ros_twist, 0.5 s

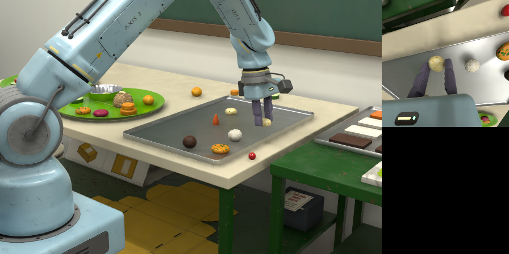R 611 -118 50, -1 -15 -99, -100 3 0, 31. Camera -417 -755 435, 73 60 -32, 63 -77 0

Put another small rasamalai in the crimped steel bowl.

twist: {linear: {x: 0.003, y: 0.033, z: 0.018}, angular: {x: 0.01, y: -0.01, z: 0.09}}
gripper: {position: 0.031}
